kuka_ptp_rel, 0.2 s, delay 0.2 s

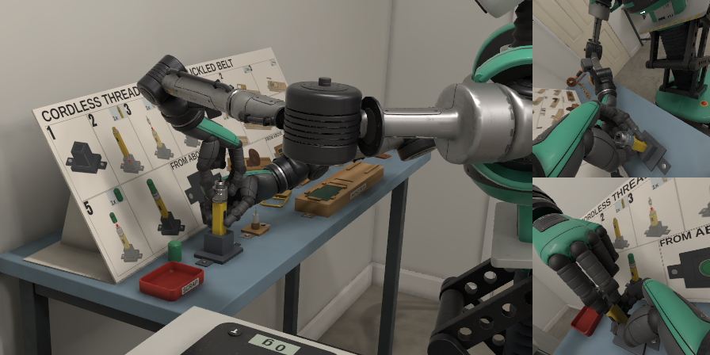R joints 56 28 -71 101 -159 29 -70, 524 132 65, 2 90 -43, 100 -3 -1, 14, tips 15 32 124, 23 62 125, 6 61 125, -10 43 56, -22 42 51. L joints 99 37 -91 70 128 -88 -87, 524 137 121, 0 0 -100, 50 87 0, 23, tips 15 -27 124, 24 -66 125, 6 -65 125, -10 -40 66, -21 -39 60. Torso joints 240. Camera 92 1262 530, 28 -91 -31, -95 -31 3

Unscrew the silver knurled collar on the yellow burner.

R: PTP_REL {A1 0.00, A2 0.07, A3 0.01, A4 0.06, A5 0.02, A6 -0.02, A7 0.01}
R: GRIP(0.0)
L: PTP_REL {A1 2.64, A2 8.43, A3 -3.34, A4 12.90, A5 -4.84, A6 16.43, A7 23.48}
L: GRIP(3.1)
L: SET_thumb({thumb_x 3.6, thumb_y -27.7, thumb_z -13.2})
L: SET_index({index_x -2.1, index_y 14.3, index_z -5.1})
L: SET_middle({middle_x -1.0, middle_y 13.6, middle_z -6.2})
L: SET_ring({ring_x 0.0, ring_y 0.0, ring_z -2.0})
L: SET_little({little_x 0.6, little_y 0.1, little_z -2.6})
